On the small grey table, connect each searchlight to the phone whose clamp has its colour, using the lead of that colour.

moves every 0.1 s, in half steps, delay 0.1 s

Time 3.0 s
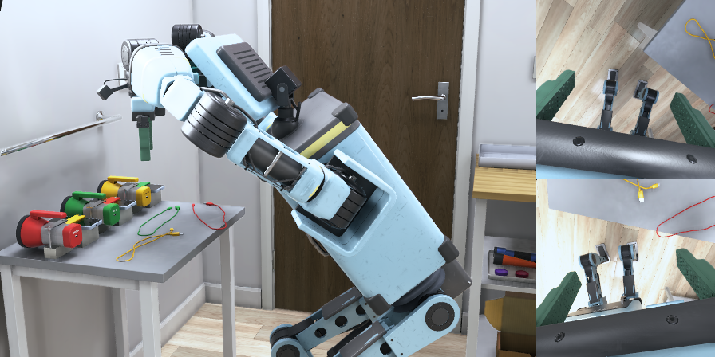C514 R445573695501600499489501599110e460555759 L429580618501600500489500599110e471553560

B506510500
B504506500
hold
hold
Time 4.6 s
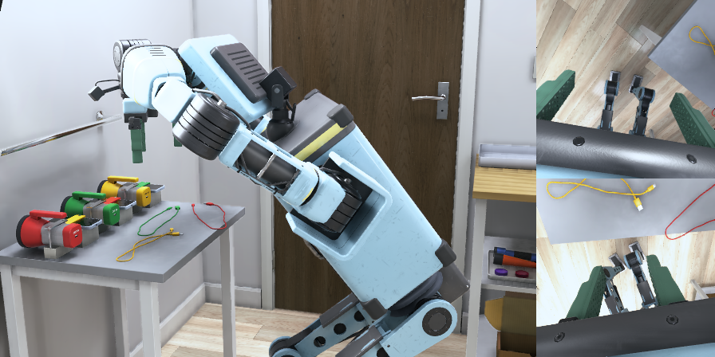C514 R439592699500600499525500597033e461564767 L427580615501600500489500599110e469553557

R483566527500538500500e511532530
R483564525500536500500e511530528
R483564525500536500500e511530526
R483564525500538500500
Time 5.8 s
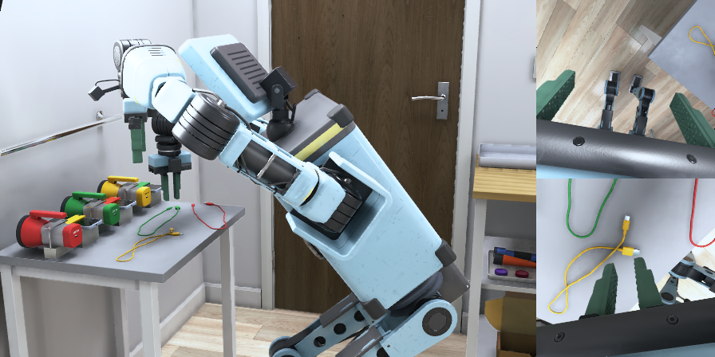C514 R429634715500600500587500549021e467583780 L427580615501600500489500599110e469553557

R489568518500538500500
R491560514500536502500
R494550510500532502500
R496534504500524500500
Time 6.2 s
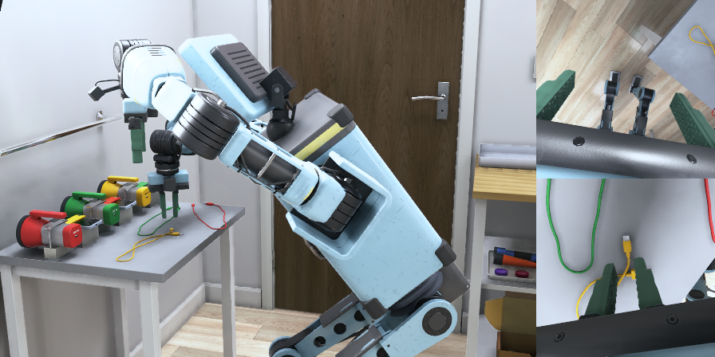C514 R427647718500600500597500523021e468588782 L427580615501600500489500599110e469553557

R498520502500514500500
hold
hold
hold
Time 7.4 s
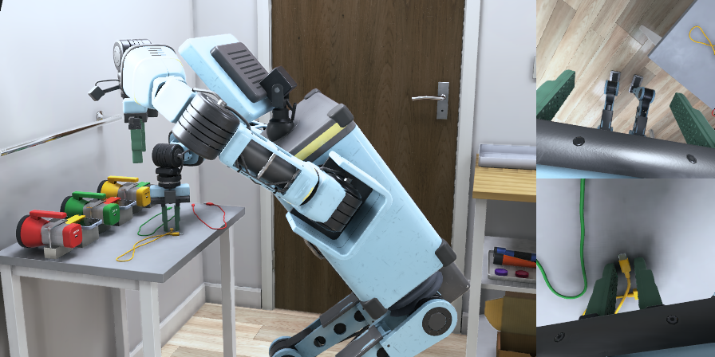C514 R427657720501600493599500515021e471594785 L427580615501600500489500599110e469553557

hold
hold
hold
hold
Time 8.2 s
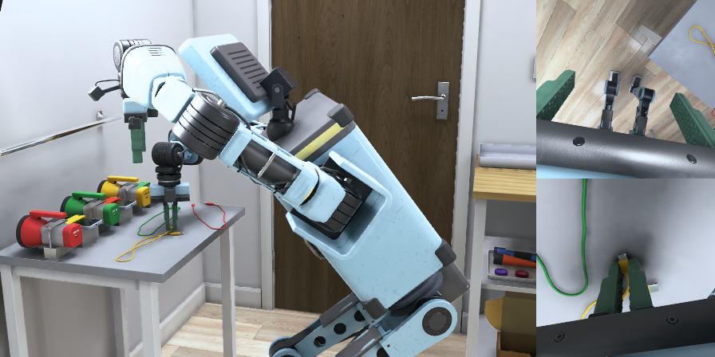C514 R427655720501600493599500516009e471593785 L427580615501600500489500599110e469553557

R483458481504472502500e475478479
R475462475504466502500e467476473
R469470471504466502500e463478468
R465478466504466504500e461484466
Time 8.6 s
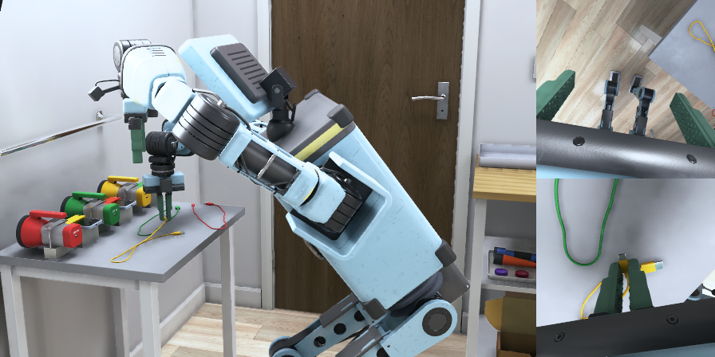C514 R423646715501600495593501536009e467589781 L427580615501600500489500599110e469553557

R464482464502466504500
R464488464502466504500
R464492464502466504500
R464496464502466504500
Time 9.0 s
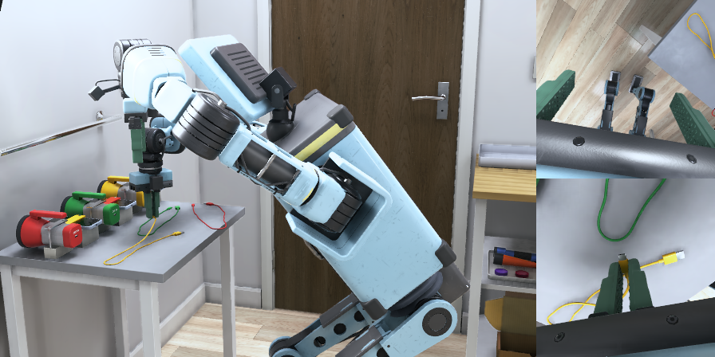C514 R414643707499600497579502561009e457585772 L427580615501600500489500599110e469553557

R462496464502466504500
R460498464502468504500
R460500464502468504500
R460502464500466504500
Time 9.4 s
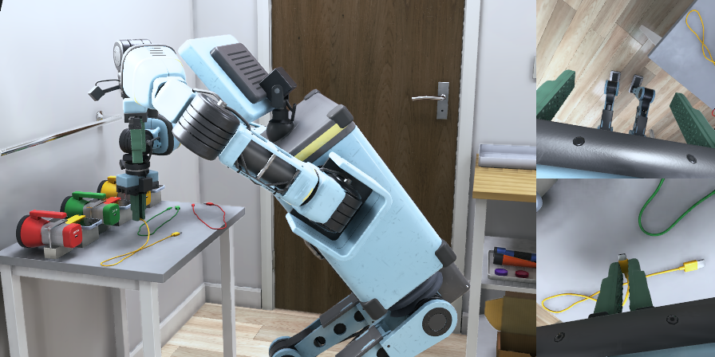C514 R405642699497600499561503579009e450585763 L427580615501600500489500599110e469553557

R457502466500466504500
R455502470500466504500e478496461
R455502472500466506500
R453504478500466506500
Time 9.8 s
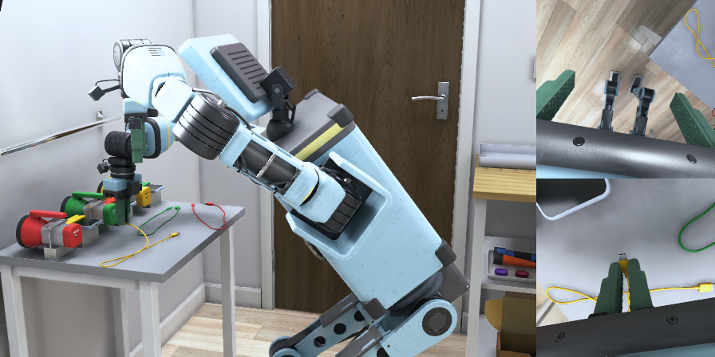C514 R397643693495600498542504591009e445585757 L427580615501600500490500599110e469553557

R455506486500468504500
R466504495500478504500
R482502501500486502500
R492502502
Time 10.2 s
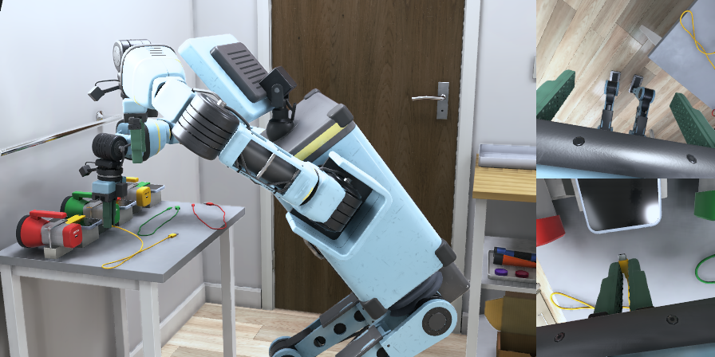C514 R388644691493600496521505598009e442586751 L427580615501600500489500599110e469553557

hold
hold
hold
hold
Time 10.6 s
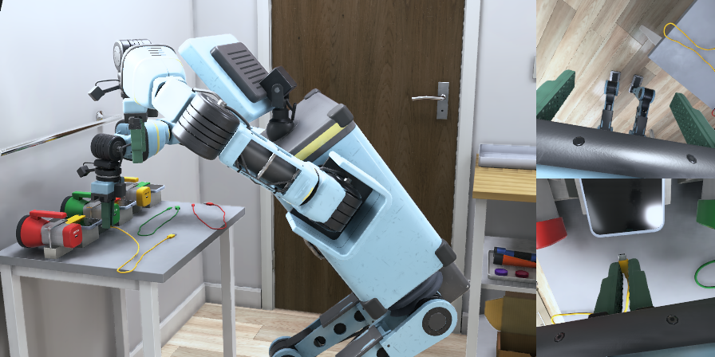C514 R388644691493600496521505598009e442587751 L427580615501600500489500599110e469553557

hold
hold
hold
R488500509
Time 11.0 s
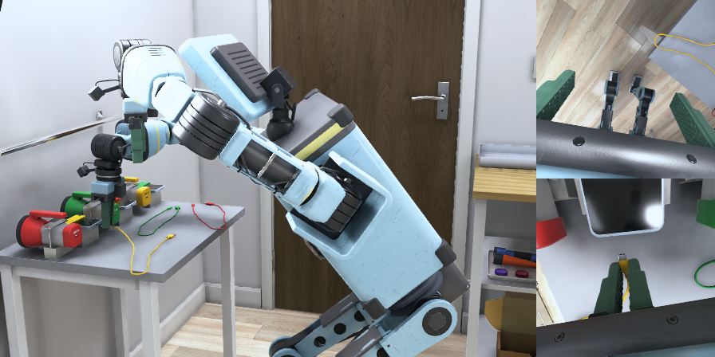C514 R388644691493600496521505598009e442587751 L427580615501600500489500599110e469553557

R475500515
R479500513
R488500507
R494500504
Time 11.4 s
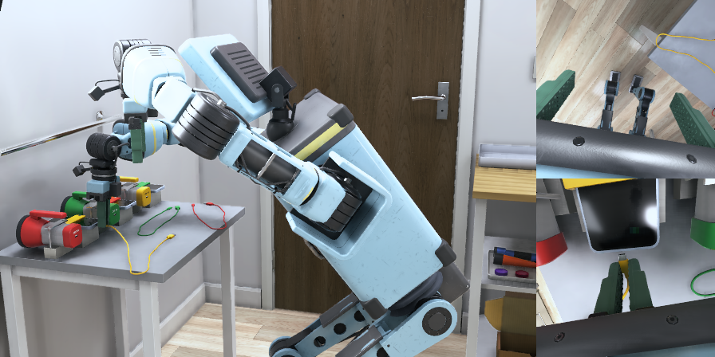C514 R384644694493600496521505598009e442587750 L427580615501600500489500599110e469553557

R496500502
R496502502
R496504502500500502500
R496508504
hold
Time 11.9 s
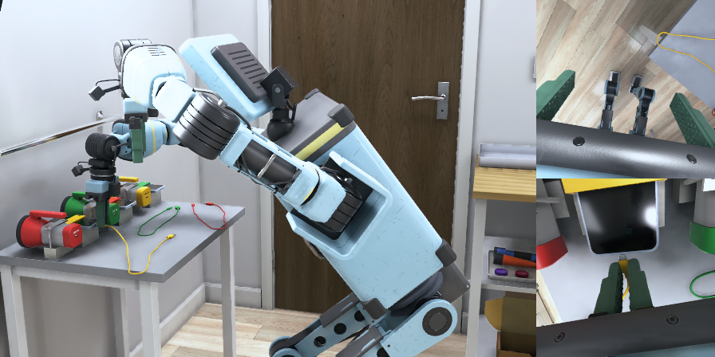C514 R384644694493600496521505598009e441587750 L427580615501600500489500599110e469553557

R498502506500500498500
R500502508500502496500
R500500510500504494500
R498500510500508494500
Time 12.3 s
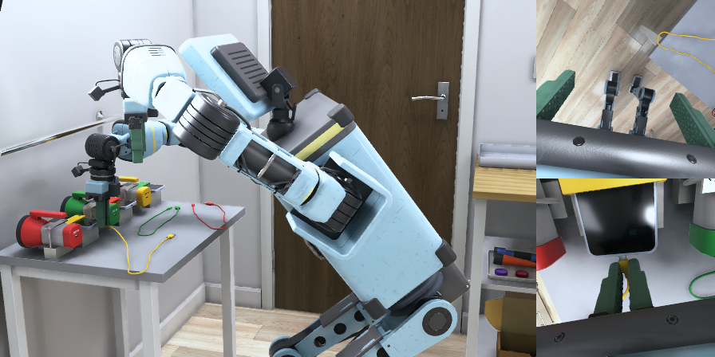C514 R384644694494600496521506598009e441588750 L427580615501600500489500599110e469553557

R496498506500510494500
R494498504500512496500
R492498502500512498500
R490500502500510502500
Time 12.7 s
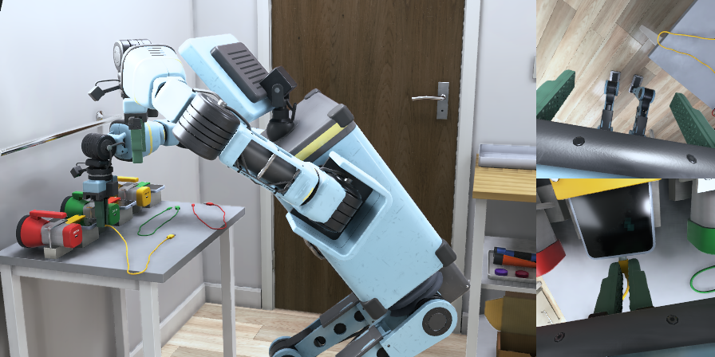C514 R384644694498600495527505596009e441588749 L427580615501600500489500599110e469553557

R490500502
hold
hold
R488500503
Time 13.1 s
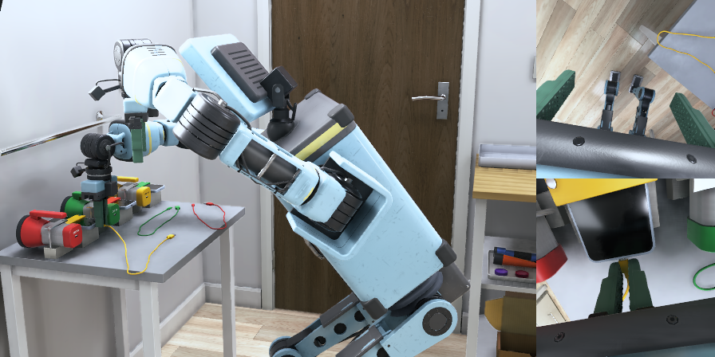C514 R383644694498600495531505595009e441588748 L428580615500600500489500599110e469553557

R484500505
R480500507502502504500
R480500507
R478500507
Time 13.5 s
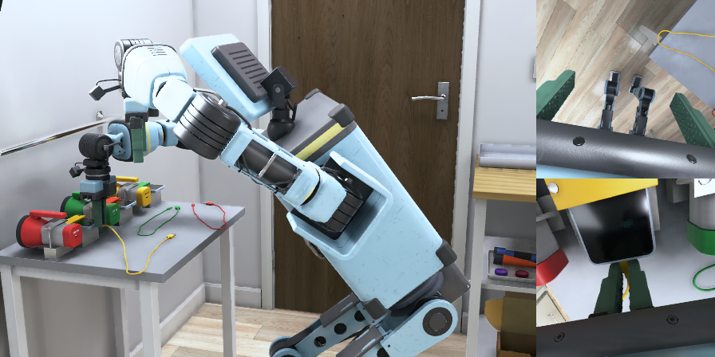C514 R382644695499600495531505595009e440588747 L428580615500600500489500599110e469553557

hold
R486500505500500506500
R494500502500500504500
R500500502
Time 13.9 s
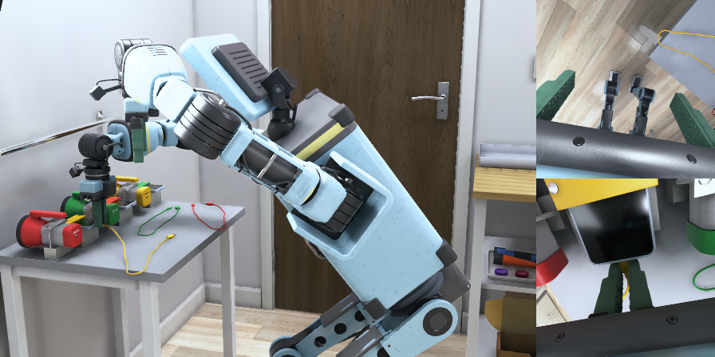C514 R382644695499600495531505595009e440588747 L428580615500600500489500599110e469553557

R502500500500500502500
hold
hold
hold
R500500500500500500518
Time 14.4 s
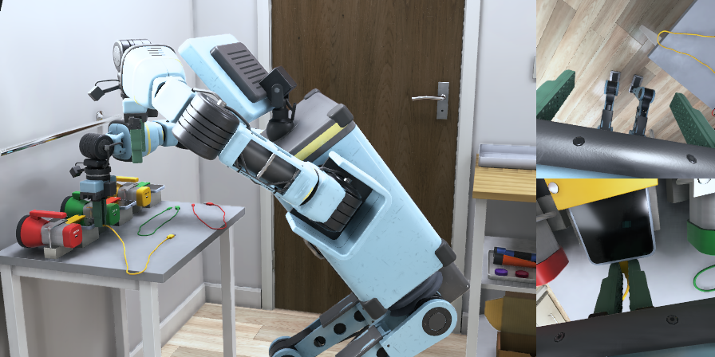C514 R382644695498600495531505595009e440588748 L427580615501600500489500599110e469553557

hold
hold
R500498500
R506488506500502500500
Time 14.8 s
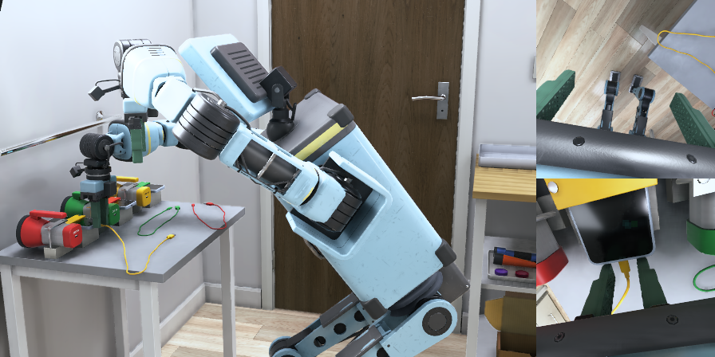C514 R382644695498600495531505595027e440588748 L427580615501600500489500599110e469553557

R513476515500506500500
R528472535500516500500
R542474556502524500500e536480558 Le500502500
R549480576502528500500e545482570
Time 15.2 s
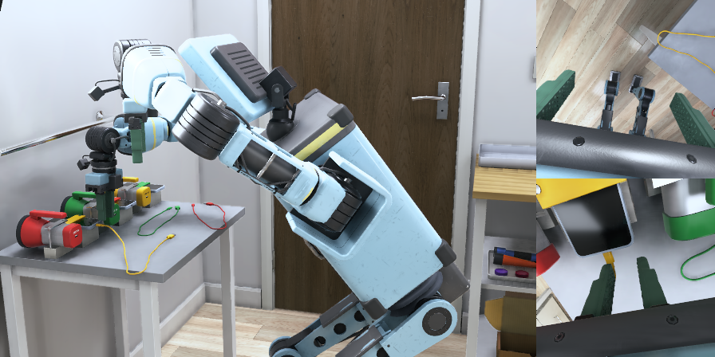C514 R387639700498600495539505592027e443586753 L427580615501600500489500599110e469553557

R552486588502530498500
R550490594502530498500
R550494596502528498500
R546496596502528498500
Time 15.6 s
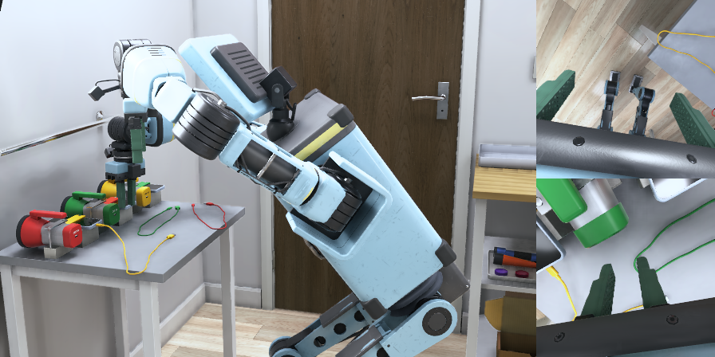C514 R399636721498600497560504580027e458585773 L427580615501600500489500599110e469553557

R546498600502530498500
R544500600500530498500
R544502598500528498500
R542504598502528498500e574516545
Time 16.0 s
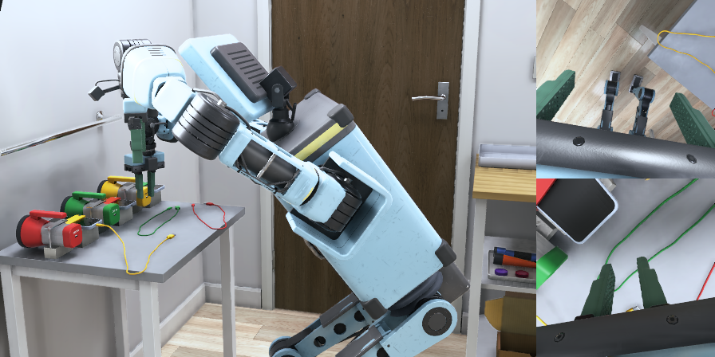C514 R409636743498600498576503565027e474589786 L427580615501600500489500599110e469553557

R542508598502530498500e572516539
R542514598502530498500
R542524598502530498500
R536534590502528498500
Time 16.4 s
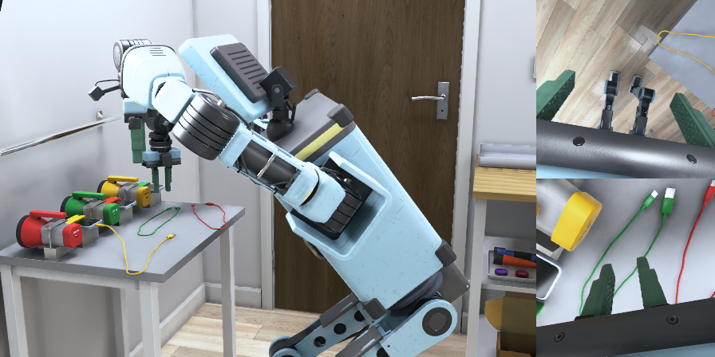C514 R419640764499600499589501546027e489594794 L427580615501600500489500599110e469553557

R531542575500528498500
R522546553500528500500
R511544530502528500500
R503532512502522498500
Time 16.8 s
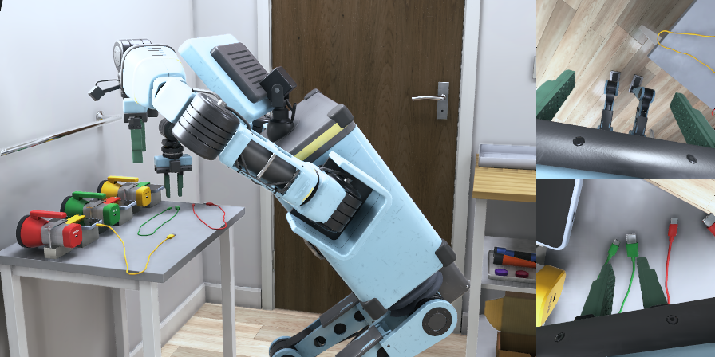C514 R424649776499600500596501526027e498598796 L427580615501600500489500599110e469553557

R502518504500512498500
R500508500500506500500
hold
hold
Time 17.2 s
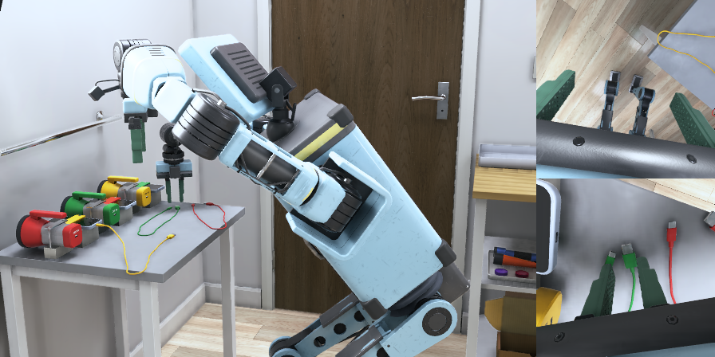C514 R424652776500600500598500520027e498599796 L427580615501600500489500599110e469553557

R504504494500500500496
R509508488
R513516487
R513522489
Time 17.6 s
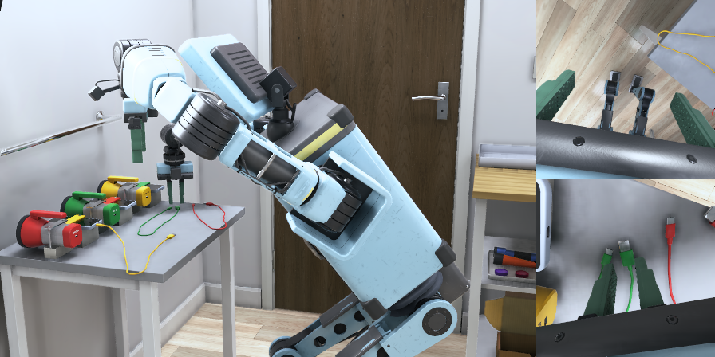C514 R425653775500600500598500520023e498599797 L427580615501600500489500599110e469553557

R506524494
R500520500
R498512508
R497504516
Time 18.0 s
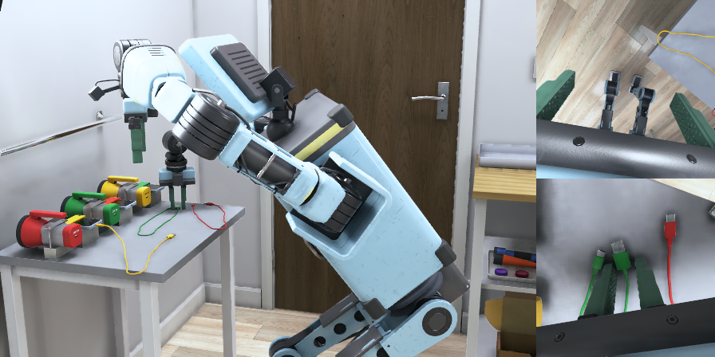C514 R426657774500600500598500520023e499600797 L427580615501600500489500599110e469553557

R495500514
R496500506
R496500500
hold
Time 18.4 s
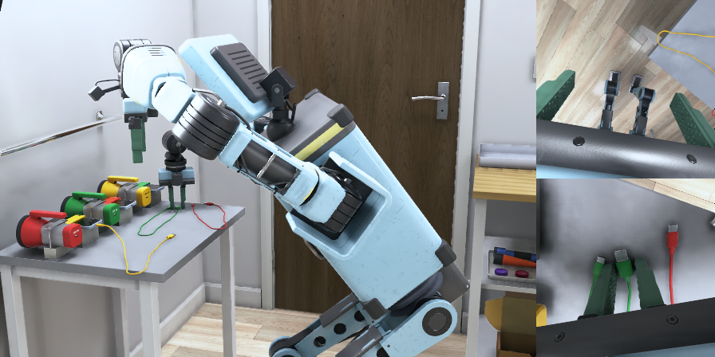C514 R426657776500600500598500520023e499600797 L427580615501600500489500599110e469553557

hold
R500500500500500500477
hold
hold
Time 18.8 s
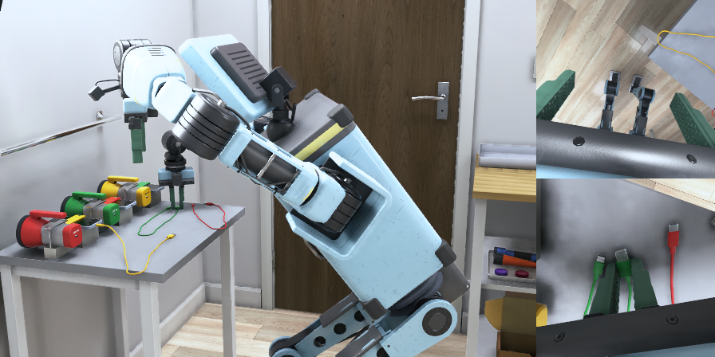C514 R426657776500600500598500520014e499600797 L427580615501600500489500599110e469553557

hold
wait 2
R500484498500498500500
R498466496500494500500
R495448484500482500500
